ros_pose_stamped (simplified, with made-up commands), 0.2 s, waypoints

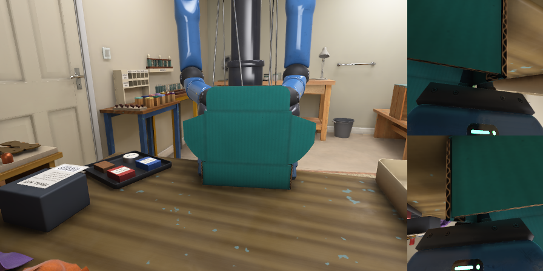R 529 -34 26, 64 7 -77, -11 99 0, 13. L 510 175 31, 65 5 -75, -10 99 -2, 14. Base. Camera 1119 135 288, -93 -27 -26, -27 96 -2
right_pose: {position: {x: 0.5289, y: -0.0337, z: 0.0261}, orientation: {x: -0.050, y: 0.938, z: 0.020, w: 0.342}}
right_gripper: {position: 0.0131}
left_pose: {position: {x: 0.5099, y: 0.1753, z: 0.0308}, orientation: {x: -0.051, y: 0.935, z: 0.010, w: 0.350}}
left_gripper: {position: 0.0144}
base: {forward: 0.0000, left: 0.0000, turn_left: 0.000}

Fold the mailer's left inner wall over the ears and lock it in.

right_pose: {position: {x: 0.5300, y: -0.0337, z: 0.0257}, orientation: {x: -0.052, y: 0.936, z: 0.020, w: 0.347}}
right_gripper: {position: 0.0063}
left_pose: {position: {x: 0.5096, y: 0.1773, z: 0.0175}, orientation: {x: -0.045, y: 0.937, z: 0.028, w: 0.345}}
left_gripper: {position: 0.0104}
base: {forward: 0.0000, left: 0.0001, turn_left: 0.000}
